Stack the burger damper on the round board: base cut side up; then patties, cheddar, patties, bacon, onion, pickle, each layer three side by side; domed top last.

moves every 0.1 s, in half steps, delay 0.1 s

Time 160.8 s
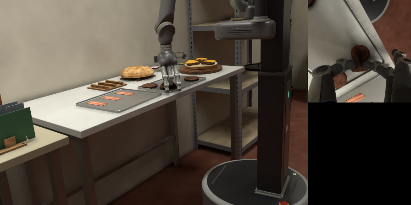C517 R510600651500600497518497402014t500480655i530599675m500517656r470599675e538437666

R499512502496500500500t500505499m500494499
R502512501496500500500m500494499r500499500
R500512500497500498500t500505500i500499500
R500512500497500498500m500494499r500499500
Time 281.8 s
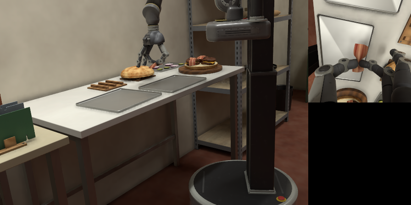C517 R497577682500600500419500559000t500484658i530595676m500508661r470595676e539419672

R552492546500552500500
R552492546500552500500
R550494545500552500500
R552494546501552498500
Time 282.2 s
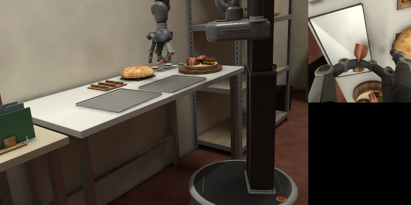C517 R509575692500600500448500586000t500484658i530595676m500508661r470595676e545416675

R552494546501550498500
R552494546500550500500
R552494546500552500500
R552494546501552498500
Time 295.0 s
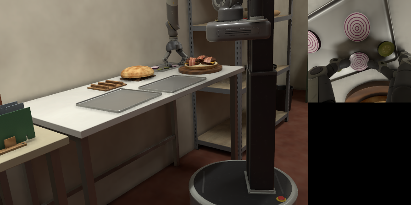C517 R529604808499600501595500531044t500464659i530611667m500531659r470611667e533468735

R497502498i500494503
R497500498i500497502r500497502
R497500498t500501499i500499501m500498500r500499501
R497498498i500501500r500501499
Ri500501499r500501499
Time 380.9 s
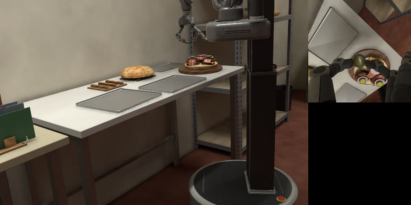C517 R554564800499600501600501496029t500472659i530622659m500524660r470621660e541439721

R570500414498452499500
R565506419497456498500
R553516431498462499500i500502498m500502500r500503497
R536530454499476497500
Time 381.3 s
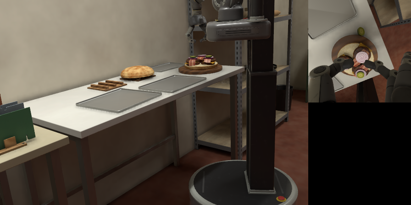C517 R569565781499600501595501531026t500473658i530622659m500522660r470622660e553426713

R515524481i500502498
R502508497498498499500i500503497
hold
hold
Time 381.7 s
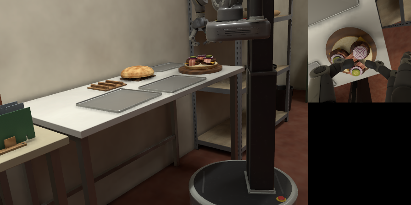C517 R572568777500600500592500539028t500473658i530622659m500524660r470624657e556425713

R500500500500500500500i500504496
hold
hold
hold
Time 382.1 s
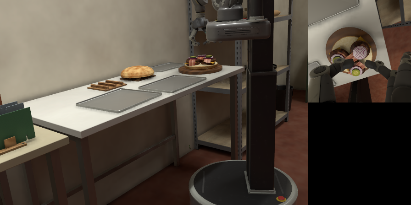C517 R572568777500600500592500539028t500473658i530622659m500524660r470624657e556425713

hold
hold
hold
hold
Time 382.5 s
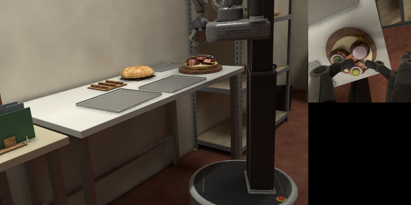C517 R572568777500600500592500539028t500473658i530622659m500524660r470624657e556425713

R495496520t500497500m500503500
R489494547t500493500m500507500
R482490575
R478488595
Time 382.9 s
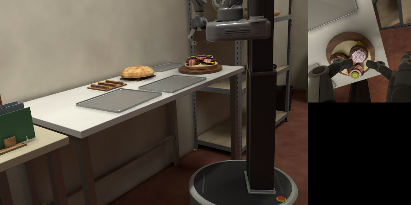C517 R570567784500600500592500539036t500469658i530622659m500529660r470624657e555427716

R474486605
R474486605
R476486606502498501500
R476486602
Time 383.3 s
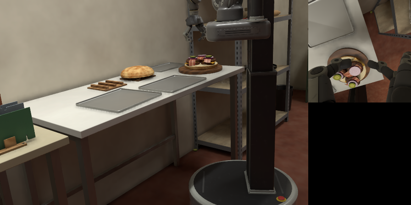C517 R565564807500600499592500539041t500467658i530622659m500531660r470624657e551437726

R481488581
R486492557
R493496528
hold
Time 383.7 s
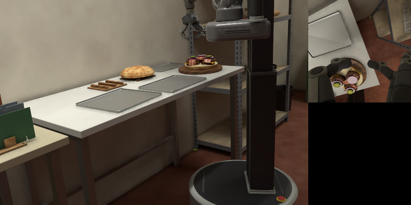C517 R561562823500600500592500540041t500467658i530622659m500531660r470624657e551448735

hold
hold
hold
R501500505500488500500
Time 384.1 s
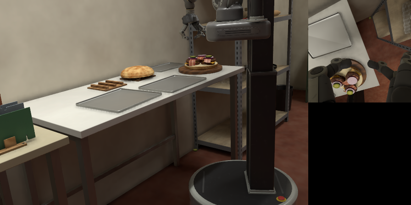C517 R561562824500600500592500540041t500467658i530622659m500531660r470624657e552448736

R503498511500474500500
R505500519500458500500
R507500525500444500500
R507500527500438500500
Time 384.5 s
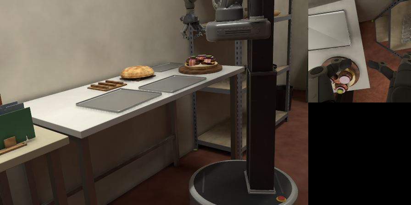C517 R562562827500600500579500561041t500467658i530622659m500531660r470624657e554449738

R507500527500436500500
R507500527500436500500
R507500527500436500500
R507498527500436500500
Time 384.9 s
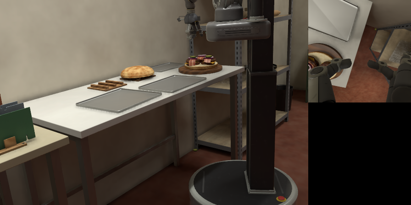C517 R563562833500600500540500592041t500467658i530622659m500531660r470624657e560452742

R507498527500436500500
R507500527500436500500
R507500527500436500500
R509500528500438500500
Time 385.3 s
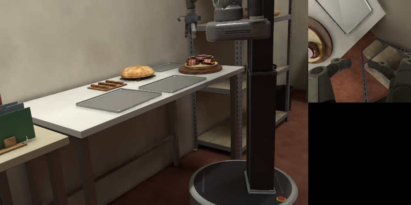C517 R565562839500600499491501600041t500467658i530622659m500531660r470624657e566456747

R507500527500438500500
R507500527502436501500
R507500527502436501500
R507500527500436500500
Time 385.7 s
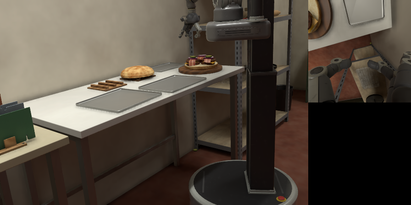C517 R567562845500600500445500583041t500467658i530622659m500531660r470624657e572462751

R507500527500436500500
R505500528500436500500
R506500526500442500500
R505500519500454500500
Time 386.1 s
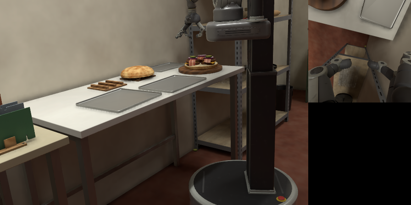C517 R568562852500600500412501547041t500467658i530622659m500531660r470624657e576470755

R504500514500468500500
R503500506500484500500
hold
hold
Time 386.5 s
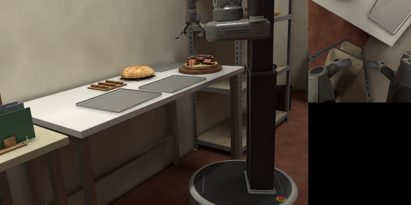C517 R569562854500600500404501528041t500467658i530622659m500531660r470624657e577477757

hold
R491498483500492500500
R483496465500484500500
R472490445502474501500
R466490430500466500500
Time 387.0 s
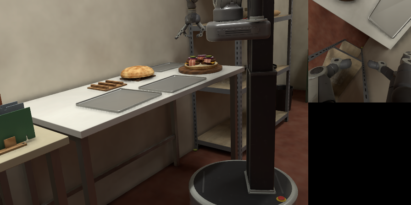C517 R568562851500600500403500523041t500467658i530622659m500531660r470624657e577470755

R462488418500460500500
R455488405500454500500
R449488392498450499500
R446488386498448499500
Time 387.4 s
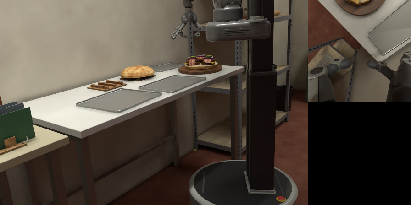C517 R559560833500600501400500492041t500467658i530622659m500531660r470624657e575449744

R447488384497448501500
R445490383497448501500
R445492383498448499500
R445492383498448499500
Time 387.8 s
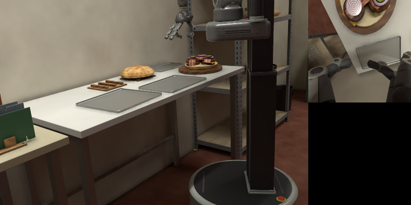C517 R547557808500600501412500453041t500467658i530622659m500531660r470624657e574432730

R445492383498450499500
R445494383497452501500
R444496385497456501500
R444496385498456499500
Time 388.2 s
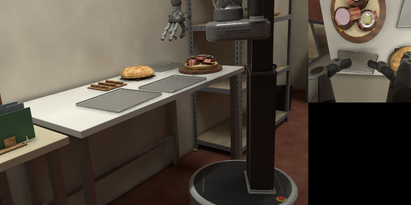C517 R534555782500600501437501423041t500467658i530622659m500531660r470624657e573422716

R446496386498456499500
R444498385498458499500
R444500385498460499500
R444500385497458501500
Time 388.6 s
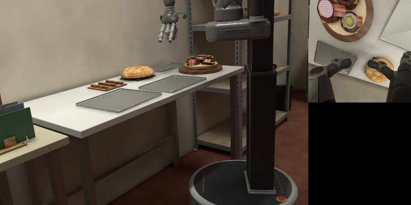C517 R522555756500600501466501406041t500467658i530622659m500531660r470624657e571416705

R445500383497458501500
R446500386498460499500
R444500385498462499500
R444500385497462501500
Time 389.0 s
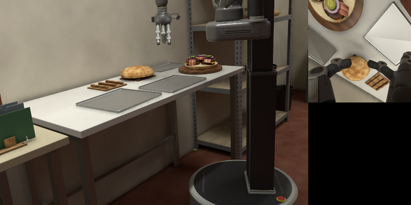C517 R509555730500600501498501400041t500467658i530622659m500531660r470624657e567413696

R446500386497460501500
R446500386500458500500
R445500388500460500500
R447500391497462501500
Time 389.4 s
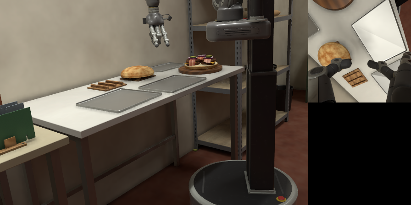C517 R497555705500600501528501404041t500467658i530622659m500531660r470624657e562412691

R457500406497468501500
R469500434499478502500
R479500460499486502500
R491500483
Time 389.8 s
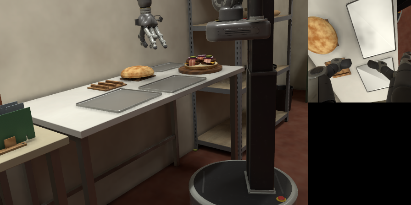C517 R487555684500600501550501414041t500467658i530622659m500531660r470624657e555414688

hold
hold
hold
Rt500507505i500495504m500498505r500490509
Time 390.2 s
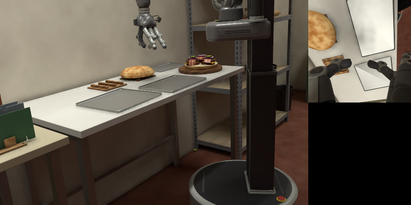C517 R486555682500600501553501415041t500467658i530622659m500531660r470624657e554414688

Rt500529512i500462523m500494516r500460526
Rt500551511i500436529m500491525r500426533
Rt500566498i500414521m500483521r500405523
Rt500559486i500432507m500482511r500431509
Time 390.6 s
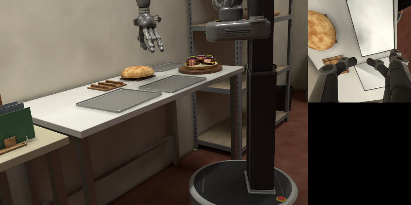C517 R486555682500600500553501415017t500489671i530584683m500529678r470588681e554414688

Rt500539484i500461499m500486503r500462500
Rt500523487i500492499m500487499r500482498
Rt500509493i500492497m500479497r500488496
Rt500502496i500497488m500466484r500487485
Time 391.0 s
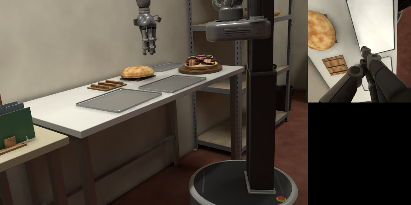C517 R486555682500600500553501415000t500525674i530512689m500540692r470519690e554414688

Rt500486500i500499465m500469463r500490464
Rt500477501i500507448m500479451r500506450
Rt500476502i500513461m500479453r500513461
Rt500477507m500481461
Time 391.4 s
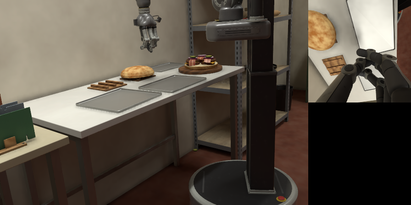C517 R486555682500600500553501415000t500522666i530502654m500537674r470502653e554414688

Rt500488502i500507496
Rt500497498i500503496m500501494r500502498
Rt500497501m500500498r500501499
Rt500490506i500506508m500502508r500505510
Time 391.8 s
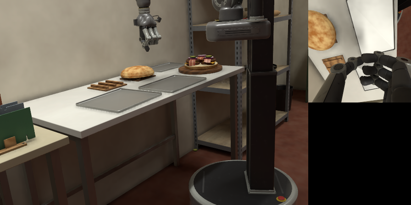C517 R486555682500600500553501415000t500500673i530514635m500517635r470514633e554414688

Rt500465512i500532535m500517532r500532536
Rt500437508i500572541m500549544r500576539
Rt500422497i500596513m500566531r500593516
Rt500441492i500576487m500549511r500573490
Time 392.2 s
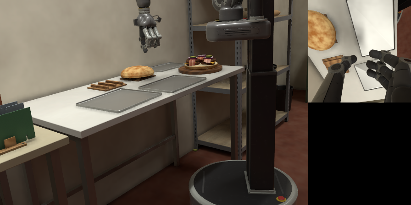C517 R486555682500600500553501415046t500469685i530547671m500538668r470548671e554414688

Rt500463490i500538482m500524499r500537482
Rt500484494i500514489m500509498r500514489
Ri500505496r500507494
Rr500503497
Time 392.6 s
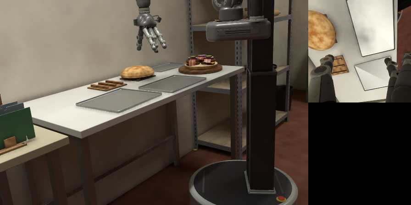C517 R486555682500600500553501415152t500410677i530623659m500588679r470621660e554414688

B498500504
Rt500499500 B495500513
B490500525
R502500497 B486500535
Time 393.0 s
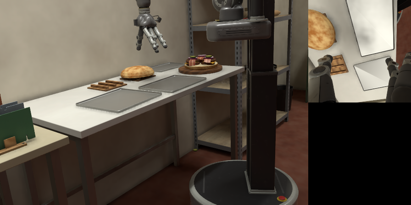C517 R486555680500600500554500416152t500407676i530625657m500590678r470624657e555414687

B482499545
B478499553
R501498498500498500500 B475499560
B472498566
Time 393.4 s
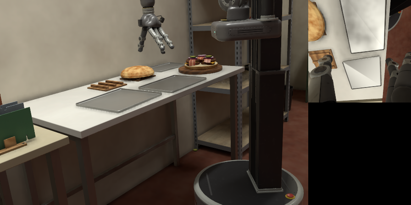C517 R492555663500600500565500424152t500407676i530625657m500590678r470624657e559414679

B470498572
B469498574
R500500500 B469498576
B468498577
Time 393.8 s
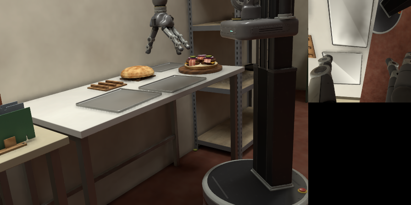C517 R508555638500600500580500440152t500407676i530625657m500590678r470624657e570414668

B468498576
B470498573
B472498569
B474498563
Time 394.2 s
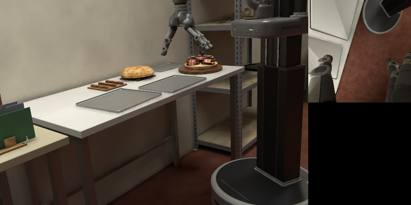C517 R530555615500600500592500461152t500407676i530625657m500590678r470624657e583414659

B477498556
B480499547
B484499537
R496500502 B488499528
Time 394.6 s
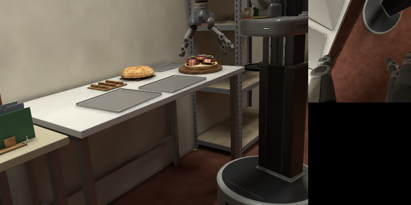C517 R550555602499600500597501478152t500407676i530625657m500590678r470624657e594414654

B492499519
B496499508
R499500502 B494499501
B484499500
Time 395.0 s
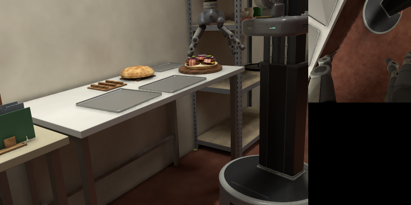C517 R557555599499600500599501483152t500407676i530625657m500590678r470624657e598414654

R503500502500502500500 B471499499
B459500497
B450500495
B443500497
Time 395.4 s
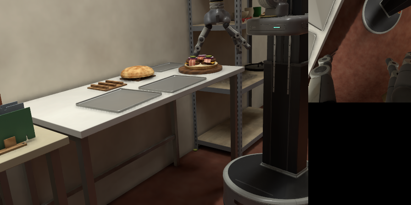C517 R566555605500600500599500483152t500407676i530625657m500590678r470624657e607414660

B439500498
B438500498
B439500498
B443500498
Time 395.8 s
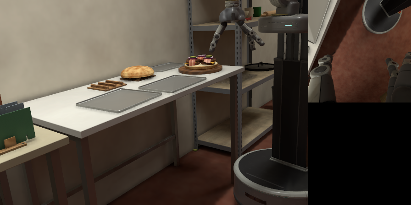C517 R587555622500600500598500483152t500407676i530625657m500590678r470624657e628414677

R498500499 B450500498
B459500498
B470500498
B482500499
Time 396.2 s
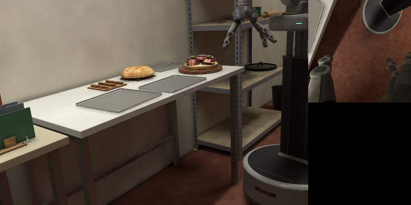C517 R604555637499600500598501482152t500407676i530625657m500590678r470624657e646414691

B493500499
B498500496
B498500490
B495500482
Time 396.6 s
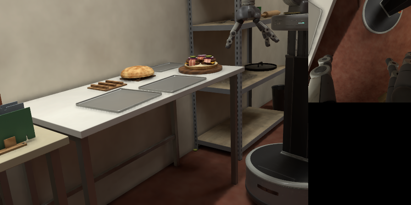C517 R607555640499600500598500481152t500407676i530625657m500590678r470624657e649414695

B491500474
R501500503 B489501466
B487501459
R499500502 B485501453
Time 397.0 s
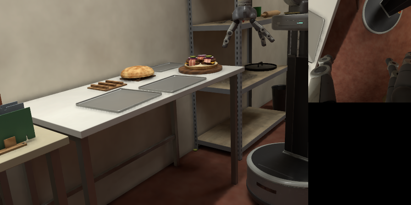C517 R605555650500600500597500474152t500407676i530625657m500590678r470624657e651414701

B484501447
R499498502 B482501441
B480501436
B478502431
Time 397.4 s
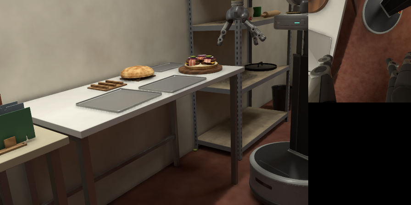C517 R602555670500600500591500459152t500407676i530625657m500590678r470624657e655414713

R502500501 B477502427
B477502425
B476502422
B475502420
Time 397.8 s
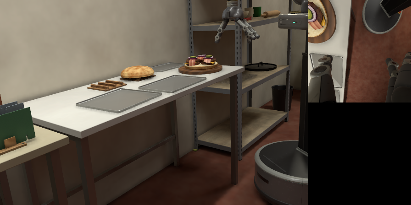C517 R603555699500600500580500440152t500407676i530625657m500590678r470624657e665414729

B474502419
B474502418
B475503418
B475503418
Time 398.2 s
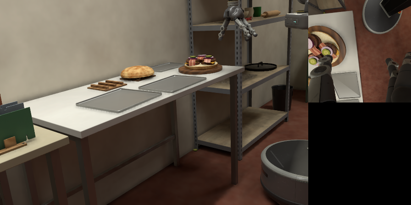C517 R613555730500600500562500422152t500407676i530625657m500590678r470624657e680414743

B475502423
B475502425
B476502425
B478502429
